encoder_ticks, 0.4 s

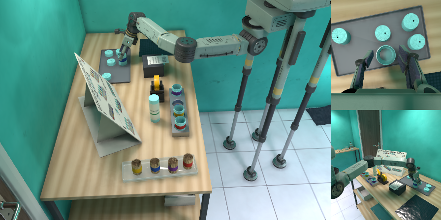R joints -6 97 90 82 103 75 -50, 800 -385 67, 38 -20 -90, -47 -88 0, 64. Torso joints 617. Base. Camera 1075 1052 1031, -25 -67 -70, -93 36 -2
1977,3147,3068,2981,3216,2897,1476,64,617,0,0,2048

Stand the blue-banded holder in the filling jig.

1976,3142,3073,2984,3223,2891,1472,39,617,0,0,2048
